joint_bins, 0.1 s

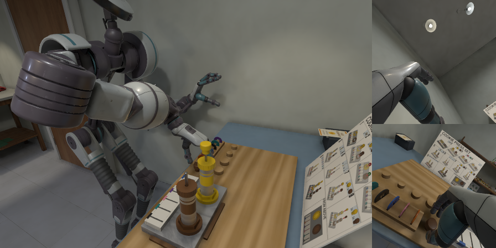R joints 123 37 -122 137 32 -80 113, 541 -53 60, 3 0 -100, 100 1 3, 46, tips 21 25 153, 33 91 155, 9 92 154. L joints -9 13 17 141 12 21 5, 477 313 249, 100 -1 -2, -2 9 -100, 119, tips 21 14 152, 30 -130 154, 6 -130 154. Torso joints 422. Base. Camera 876 -690 543, -47 79 -40, 87 49 -5

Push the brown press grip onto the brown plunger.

128 128 127 128 127 128 128 79 128 129 128 128 127 128 128 126 128 128 128 128 128 128 128 128 255 128 128 128 128 128 128 128 128 128 128 128 128 128
